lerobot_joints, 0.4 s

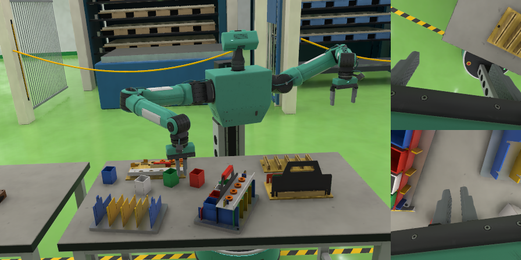R joints 107 64 -110 94 -83 85 30, 593 -451 171, 1 0 -100, -4 -100 0, 15. L joints 14 109 2 125 115 -93 34, 377 438 312, 0 0 -100, 0 -100 0, 110. Torso joints 651. Base. Camera 1841 -679 815, -91 21 -34, 25 97 -5
{"right_j1.pos": 107.3, "right_j2.pos": 64.5, "right_j3.pos": -110.2, "right_j4.pos": 93.6, "right_j5.pos": -83.4, "right_j6.pos": 84.8, "right_j7.pos": 29.9, "right_grip.pos": 13, "left_j1.pos": 14.4, "left_j2.pos": 109.3, "left_j3.pos": 2.2, "left_j4.pos": 125.1, "left_j5.pos": 115.2, "left_j6.pos": -92.7, "left_j7.pos": 33.6, "left_grip.pos": 100, "t1.pos": 650.7, "forward.pos": 0.0, "left.pos": 0.0, "turn_left.pos": 0.0}

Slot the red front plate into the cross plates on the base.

{"right_j1.pos": 107.0, "right_j2.pos": 60.4, "right_j3.pos": -109.1, "right_j4.pos": 104.9, "right_j5.pos": -83.0, "right_j6.pos": 83.6, "right_j7.pos": 29.5, "right_grip.pos": 25, "left_j1.pos": 14.4, "left_j2.pos": 109.3, "left_j3.pos": 2.2, "left_j4.pos": 125.1, "left_j5.pos": 115.2, "left_j6.pos": -92.7, "left_j7.pos": 33.6, "left_grip.pos": 100, "t1.pos": 650.5, "forward.pos": 0.0, "left.pos": 0.0, "turn_left.pos": 0.0}
